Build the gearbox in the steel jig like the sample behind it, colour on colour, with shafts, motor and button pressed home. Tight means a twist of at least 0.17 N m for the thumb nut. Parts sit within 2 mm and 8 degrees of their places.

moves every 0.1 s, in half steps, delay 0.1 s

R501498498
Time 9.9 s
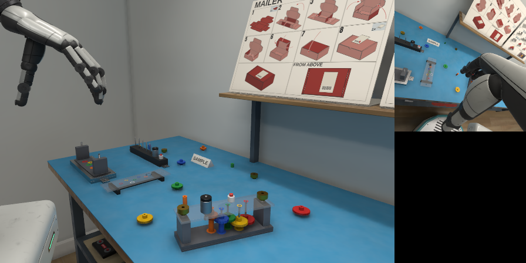C514 R421521416499600499595501530136t521485675i530648677m506649678r482650673l460647646e424425308

Ri499500500m500498500
Ri497500500m500473498r500485502l500497502
Ri494500500m501437479r501441491l502469509
Ri493500499m502424446r502417458l509424494
Rm503447440r503432425l510415454
Rm502479459r502471436l506448436
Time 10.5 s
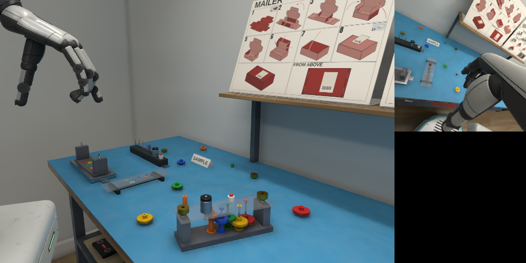C514 R421521416499600499595501530109t521484675i524647677m507582652r483586659l464606654e424425308

Rm501496485r501495468l501487452
Rm500499492r501500493l500502483
Rm500500493r501500497l501501496
Rm500500495l501500497 B500504505
Rl501500497 B501515516
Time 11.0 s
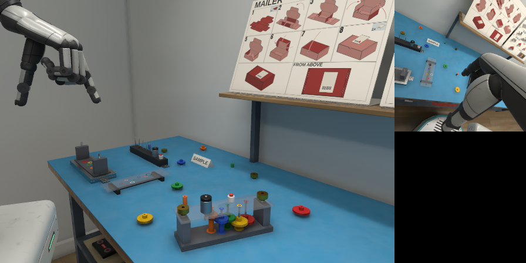C514 R421521416499600499595501530097t521484675i522643678m509562607r486557595l469554589e424425308

B502530532
R499502504l500501498 B502543546
B502553558
B502559564
B501559565
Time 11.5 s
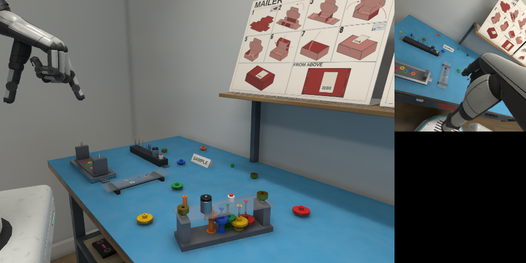C514 R402521433499600500590501543097t521484675i522643678m509562606r486557594l470555585e419425327

B501557563
B501550556
B502541546
B501527531
B501513515
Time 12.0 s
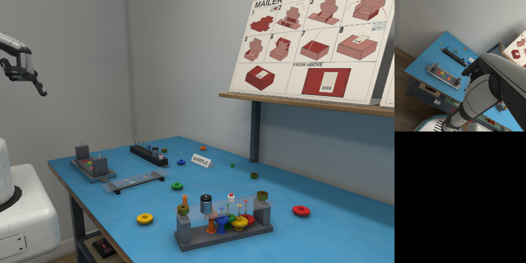C514 R365521456500600499579501561097t521484675i522643678m509562606r486557594l470555585e406425356

hold
hold
hold
hold
hold
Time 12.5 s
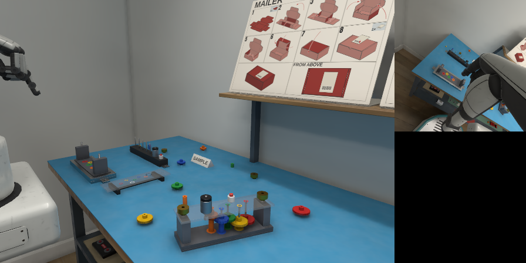C514 R361521458499600499577501563097t521484675i522643678m509562606r486557594l470555585e404425359

hold
hold
R507498504t500504501i500497500
R511496509t500510501i500492500
R518498518t500514501i500492499
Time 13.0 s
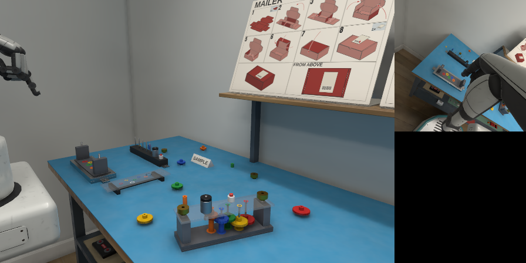C514 R362521459499600499577501563092t521487676i522638679m509562606r486557594l470555585e404425359

R524502524t500513500i500494498
R532506530502500499500t500512500i500492499
R536508538t500512500i500488500
R539510541501500498500t500513500i500486500
R539512543t500512500i500487498
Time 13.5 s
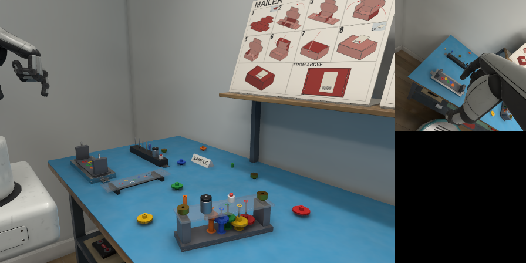C514 R369523467500600499577501564062t522509677i522623678m509562606r486557594l470555585e402425361

R541514542t500510499i499487490
R541516542504500499500t500509494i501487482
R541516542t500510486i502489482
R539516543503502497500t500508485i502490490
R539518543503502497500t500502492i502490497
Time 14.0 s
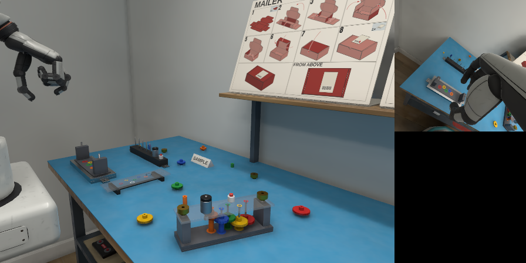C514 R379527479500600499577500564033t522527666i523600658m509562606r486557594l470555585e399425367

R539518543t501505491i501489500
R541518540504500499500t502510494i501489500
R539518541t502511495i500494500
R539518543503500497500t501509498i500496499
R539520543503500497500t501506499
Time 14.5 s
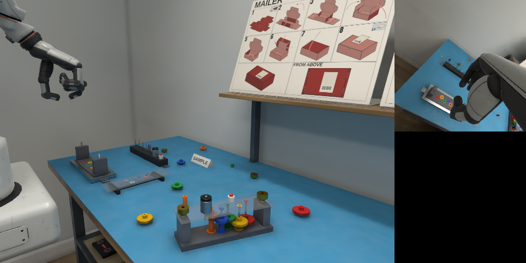C514 R390532491501600500577499563014t524539655i525587657m509561605r486557594l470555585e396426375

R539522541t500509500
R539520541t500504498i501492497m500500499r499501499l501500498
R537520541504500499500t500499500i500499500m500501500r499500500l501500500
R537522541t500502501m500500501
R538524539503500497500t501508497i501494497m500500499r500500499l500500499
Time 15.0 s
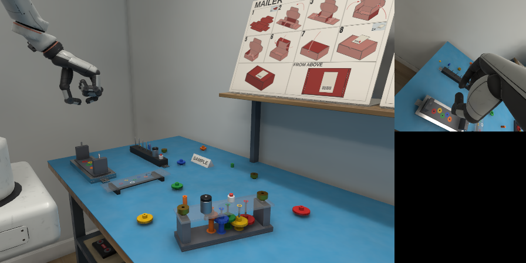C514 R400538503502600501577497563006t524545654i526583656m509562605r486557593l470555584e395428386

R539522541t500502500i500501500m500500501r500500501l500501500
R537522541t500500501r500500501l500500501
R537524541504500499500m499500501l500500501
R536526539m499500500
R536526538503500497500
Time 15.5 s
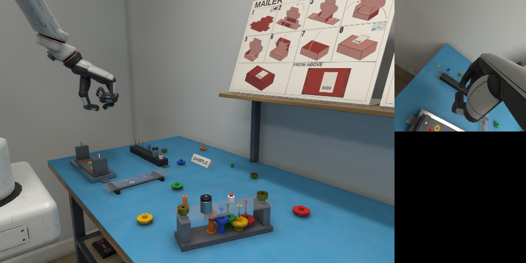C514 R410545515503600502577496563003t524549655i526584656m508562606r486557594l469555585e396432397

R536526539
R536526539
R534528538504500499500i500500501
R534530538
R533530536503500497500i501500500
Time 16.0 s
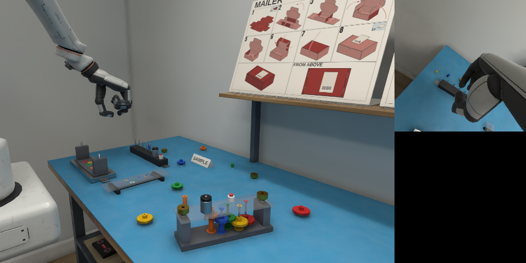C514 R420553526504600503577495563003t524549655i526585657m508562606r486557594l469555585e398438408

R533532536503502497500
R531534535
R531538535504500499500
R530540531
R525542528503500497500i499500500m501500500
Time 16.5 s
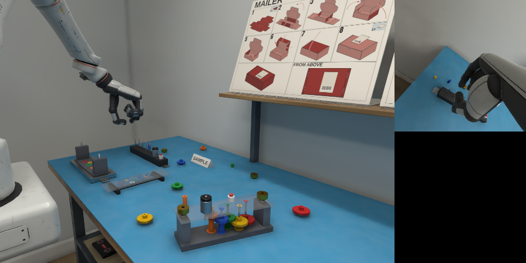C514 R429563536505600504577493563003t524549655i527584656m508562606r486557594l469555585e401445420

R521546523
R516548518
R509544510504500499500i499500500
R503538503
R499530498
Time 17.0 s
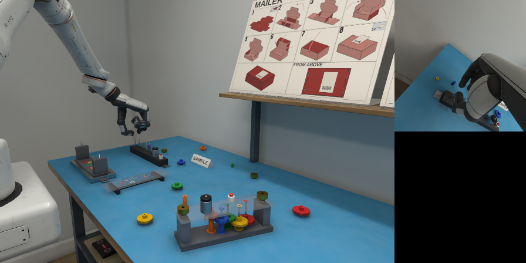C514 R434576542506600505577492563003t524549655i525585656m509562606r486557594l469555585e403454429

R499520498
R499516498
R499514498
hold
R499500496
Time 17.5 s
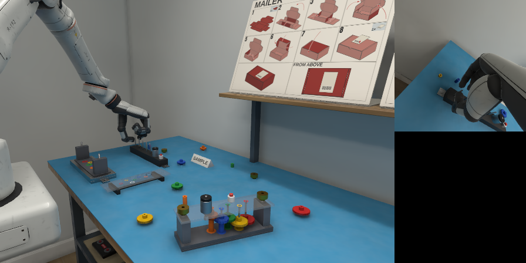C514 R434582542507600506577491563003t524549655i525585656m509562606r486557594l469555585e403457431

hold
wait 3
R501496496
R501494496
hold
hold
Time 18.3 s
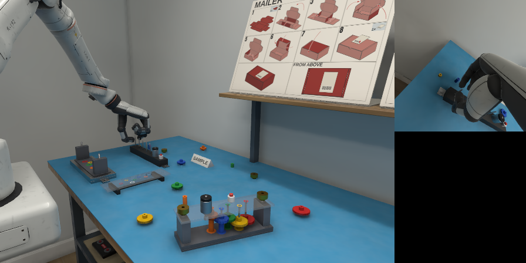C514 R434582542507600506578491563003t524549655i525585656m509562606r486557594l469555585e403457431

hold
R499498496
R498498494
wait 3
Rt500505499i501495500
hold
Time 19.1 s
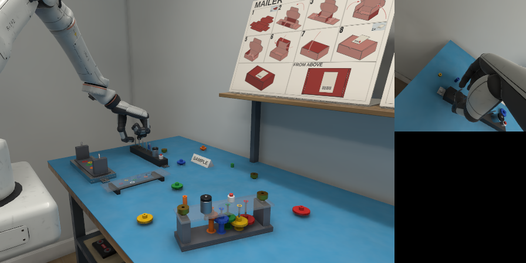C514 R433582541507600506578491563003t524549655i525584657m509562606r486557594l469555585e403456431

Ri501495500
Rt500503500i500495500
Ri500495500
Rt500503500i500495500
Rt500500499i500499499
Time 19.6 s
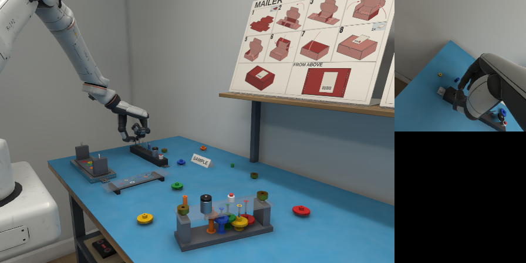C514 R433582541507600506578491563000t524554655i526577657m509561605r486557594l469555585e403456431

Rt501503498i501497497m500500497r500501497l501500497
Rt501506497i501494496m500499495r500500496l501501496
Rt501506497r500500496
R499488498t501506497i501494497m500500495r500500496l501501496
R499472498m500500495r500500496
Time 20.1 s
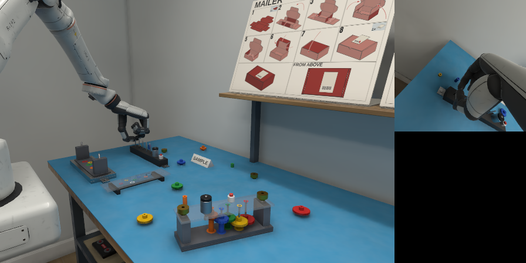C514 R433582541507600506578491563000t525555654i526576656m509561601r486557590l470556581e403456431

R498450494m500500496r500501496l501501497
R495428491m500500496r500501496l500501497
R480428475m500500496r500501496l500501497
R455452444m500500496r500501496l500501497
R437482420m500501496r500501496l500501497
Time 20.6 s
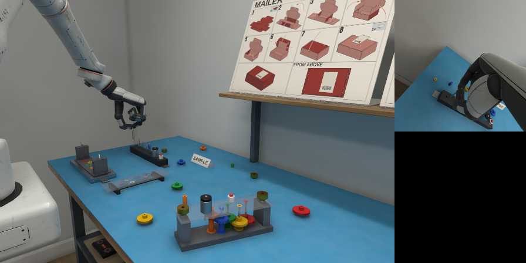C514 R430567537507600506577491563000t525555653i526576656m510561593r486558583l469558576e402449424

R432492416
R429498414m500502498r499502498l500501498
R429504414
R431508414
R431510414
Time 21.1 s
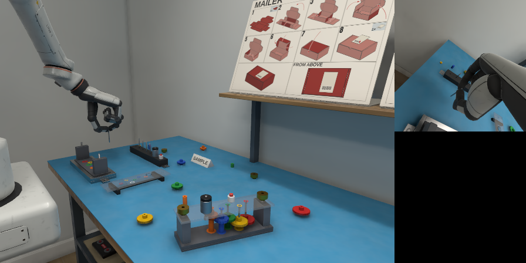C514 R412566515507599507577490562000t525555653i526576656m510563589r486560580l469560572e395438410

R434516417
R438526424
R454534442
R477540469
R495534491
